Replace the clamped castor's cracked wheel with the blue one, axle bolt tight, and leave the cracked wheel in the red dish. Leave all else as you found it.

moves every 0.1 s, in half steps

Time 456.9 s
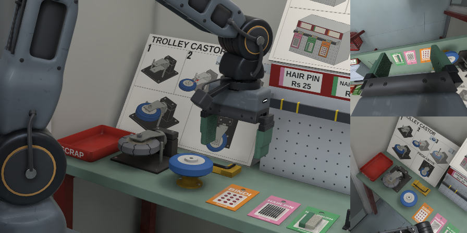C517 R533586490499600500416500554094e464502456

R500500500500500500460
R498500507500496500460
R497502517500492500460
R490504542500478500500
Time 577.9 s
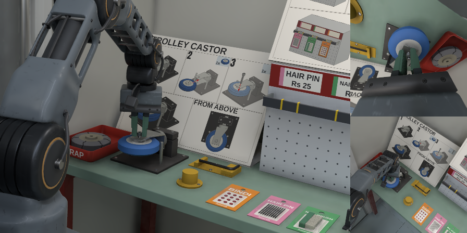C517 R488611578500600500400500508012e467525504

R499502499499614501500
R499502499501614501500
R499502499501614501500
R499502499500614503500
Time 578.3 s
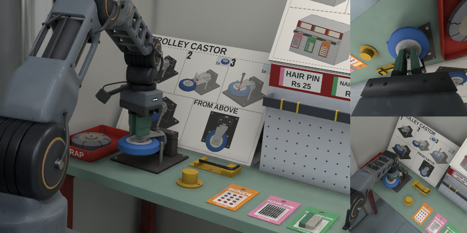C517 R488611578500600500438500578012e467525504

R499502499500614503500
R499502499500614503500
R499502499500614500500
R499502499500614500500
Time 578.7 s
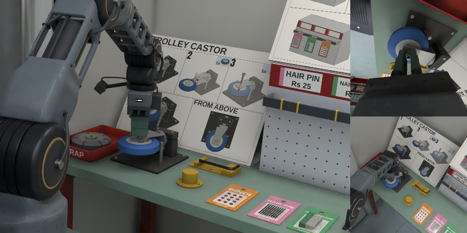C517 R488611578500600500505500600012e467525505

R499502499501616501500
R499502499500614503500
R499502499500614503500
R499502499500614503500
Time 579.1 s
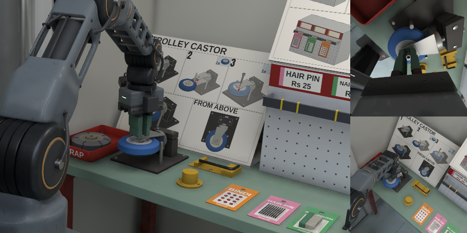C517 R488611578500600500583500556012e467525505

R499502499500614500500
R499502499500606500500
R499502499500568500500
R499502499499526501500
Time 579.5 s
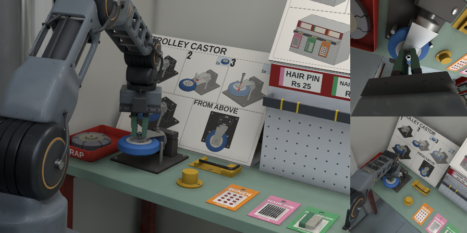C517 R488611578501600500600499498012e467525505

hold
hold
R499502499500500500510
R499502499500500500508
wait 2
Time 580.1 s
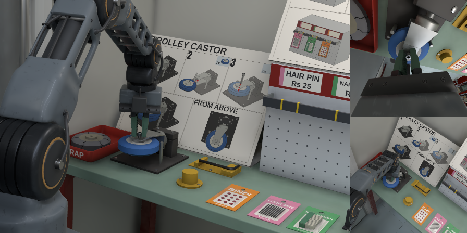C517 R488611578500600500600500497016e467525505

hold
hold
R500500500500492500500
R500500500500454500500
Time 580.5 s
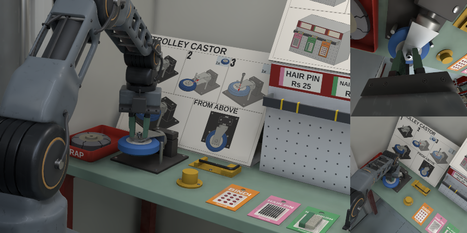C517 R488612578500600500600500498020e466525505

R500500500500412500500
R501500501500392500500
R503500500500388500500
R501500499500386500500
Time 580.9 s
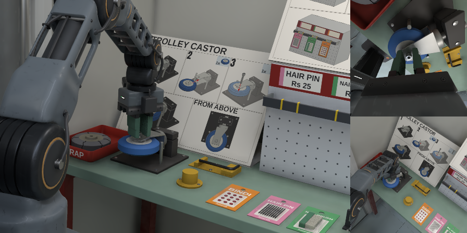C517 R488612578500600500576500564020e467525505

R500498500500386500500
R500498500501386499500
R500500500500386497500
R500500500499386499500
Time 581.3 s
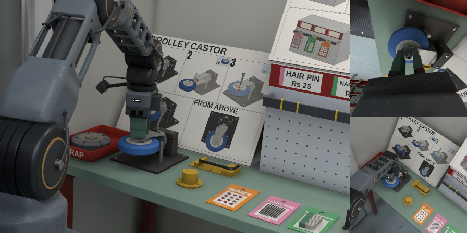C517 R488612578500600500505500600020e467525504

R500500500499386499500
R500500500500386500500
R500500500500388500500
R500500500500386500500
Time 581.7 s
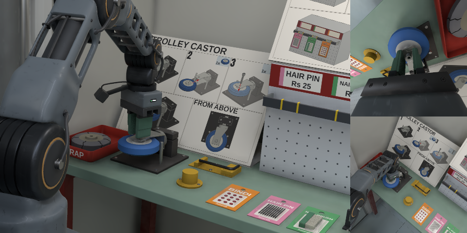C517 R488611578500600500430500571020e467525505

R500500500499386499500
R500498500500386497500
R500500500500388500500
R500500500500386500500
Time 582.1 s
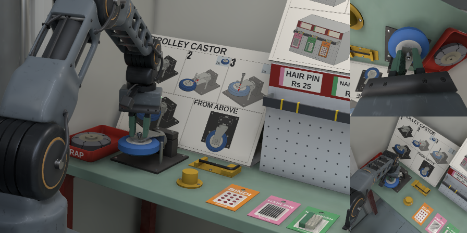C517 R488611578500600500400500497020e467525505

R500500500500386500500
R500498500500386497500
R500500500500386497500
R500500500500386500500
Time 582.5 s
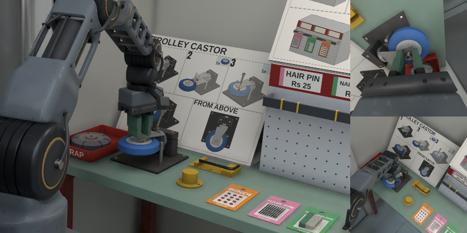C517 R488611578500600500434500425020e467525505

R500500500500386500500
R501500499499386499500
R500500500500386497500
R500500500500388500500
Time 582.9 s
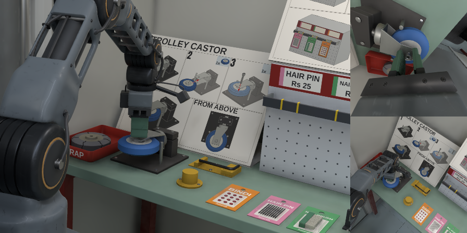C517 R488611578500600500511500401020e467525505

R500498500500386500500
R500498500500386500500
R500500500500394497500
R500500500500432500500
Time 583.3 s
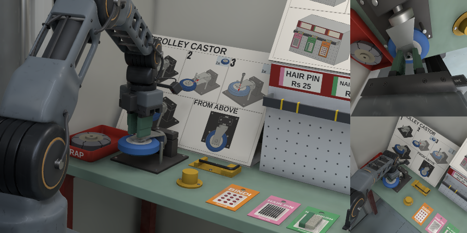C517 R488611578500600500579500439020e467525505

R500500500500474500500
R501500499500496500500
R500500500500500500480
R500500500
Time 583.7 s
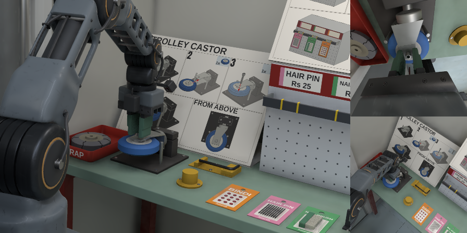C517 R488611578500600500586500449020e467525505

hold
hold
hold
hold
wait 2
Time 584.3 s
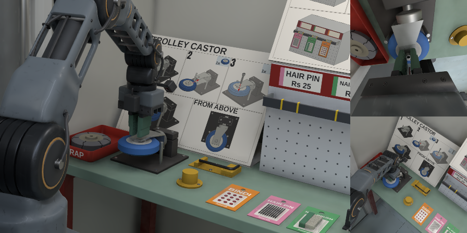C517 R488611578500600500586500448012e467525505

R500500500500546500500
R500500500500592500500
R500500500500612500500
R500500500501614501500
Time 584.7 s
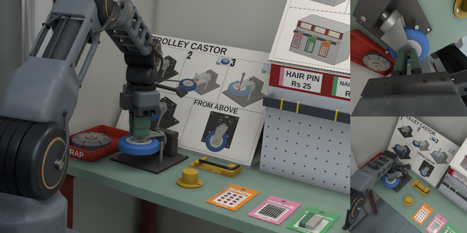C517 R488611578500600500548500412012e467525505

R500500500501612501500
R501500499501614501500
R501500499499614501500
R501500499499614501500
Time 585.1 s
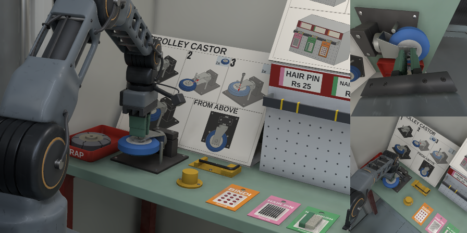C517 R488611578500600500460500409012e467525505

R500500497500614500500
R500500497500614500500
R500500497500614503500
R500500497500614503500
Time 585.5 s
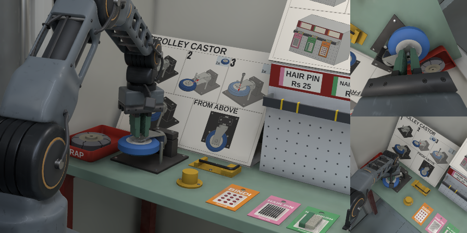C517 R488611579500600500405500468012e467525505

R500500497500612503500
R500500497499614501500
R500500497499614501500
R500500497499608501500
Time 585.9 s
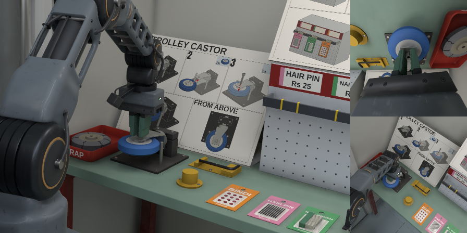C517 R488612579500600500412500547012e467525505

R500500497500582500500
R499500499500556500500
R499500499500542500500
R499500499500538503500
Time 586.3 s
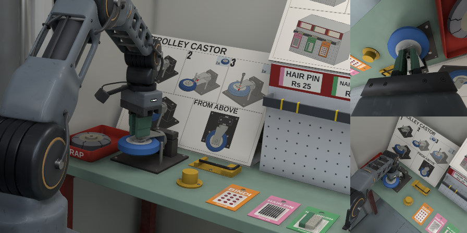C517 R488612578501600500438500579012e467525505

R499500499500536503500
R499500499500542500500
R499500499500568500500
R499500499500596500500
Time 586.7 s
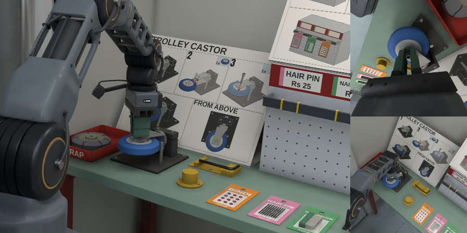C517 R488612578500600500476500597012e467525505

R499500499500608503500
R499500499500612503500
R499500499501614501500
R499500499500614500500
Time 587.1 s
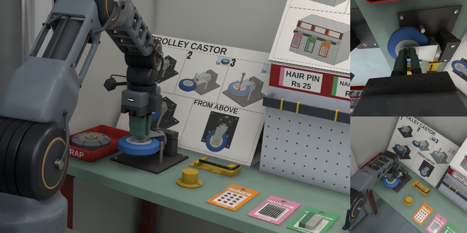C517 R488612578500600500554500584012e467525505

R499500499500614500500
R499500499501614501500
R499500499501614501500
R499500499500606503500
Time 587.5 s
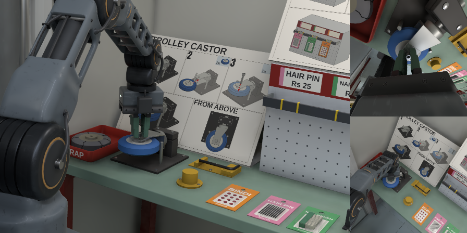C517 R488612578500600500598499518012e467525504

R499500499499568501500
hold
R500500500500504500500
hold
R500500500500500500510
R500500500500500500508
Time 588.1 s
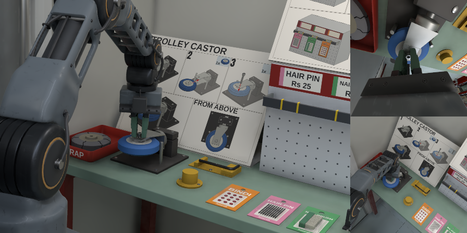C517 R488612578500600500600500498012e467525505

hold
hold
hold
hold
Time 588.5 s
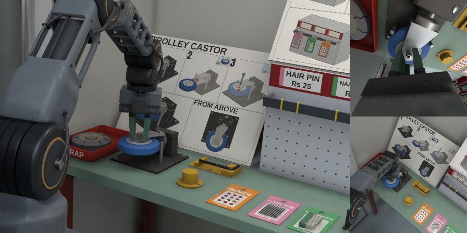C517 R488612578500600500600500498020e467525505

R500500500500492500500
R500500500500454500500
R500500500500412500500
R500500500500390500500
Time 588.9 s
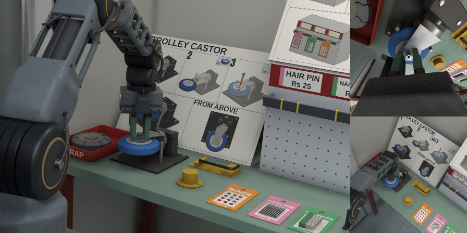C517 R488612578500600500596500529020e467525505

R500500500500386500500
R500500500499386499500
R500500500500388497500
R500500500501388499500
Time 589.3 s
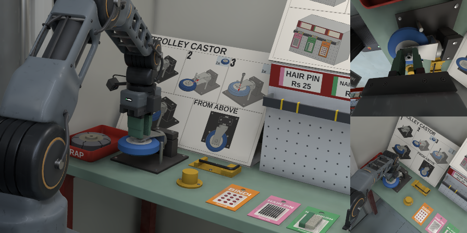C517 R488612578500600500553500585020e467525505

R500498500500386500500
R501498499499386499500
R500500500499386499500
R500500500500386500500
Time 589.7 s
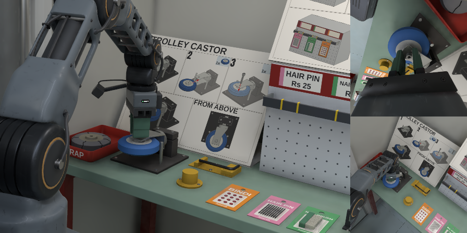C517 R488612578500600500464500593020e467525505

R500500500500388500500
R500500500500386500500
R500500500499386499500
R500500500499386499500
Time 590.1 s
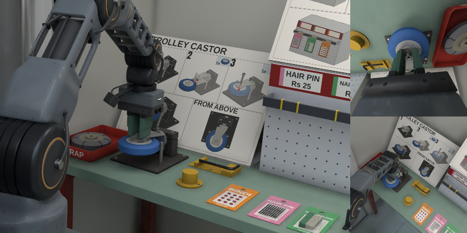C517 R488612578500600500407500537020e467525505

R500500500500386500500
R500500500500388500500
R501500499501386499500
R500500500500386497500
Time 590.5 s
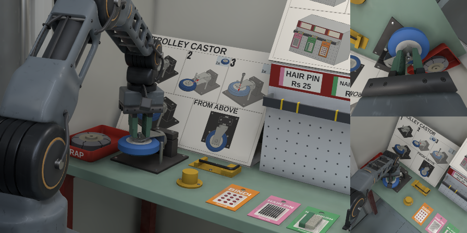C517 R488612578500600500410500457020e467525505

R500500500500386497500
R500500500499388499500
R500500500500386500500
R500500500500386500500
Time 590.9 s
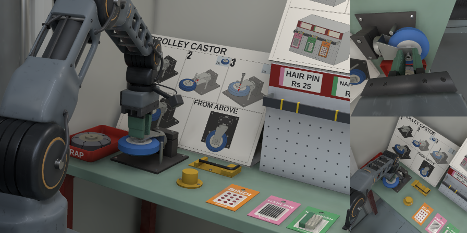C517 R488612578500600500470500405020e467525505

R500500500500386500500
R500500500499386499500
R500500500500386497500
R500500500500386500500
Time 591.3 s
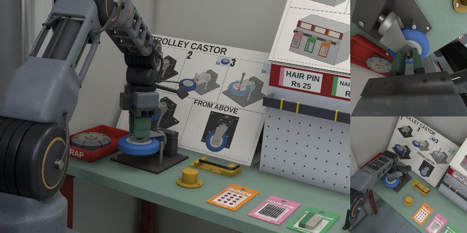C517 R488612578500600500550500413020e467525505

R500498500500394500500
R501500499500432500500
hold
hold
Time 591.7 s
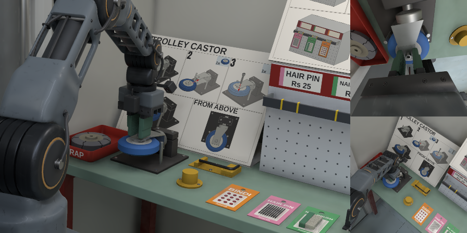C517 R488612578500600500586500448020e467525505

R500500500500500500480
hold
hold
hold
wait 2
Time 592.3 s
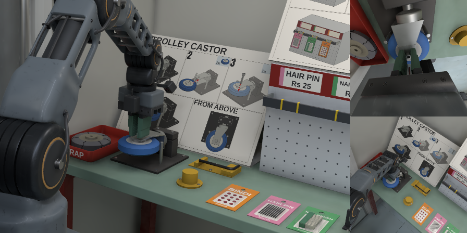C517 R488612578500600500586500449013e467525505

hold
hold
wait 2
R500500500500546500500
R500500500500592500500
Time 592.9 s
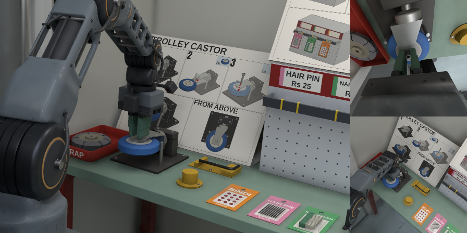C517 R488612578500600500579500439012e467525505

R500500500500612500500
R500500500501614501500
R501500499501614501500
R501500499501614501500
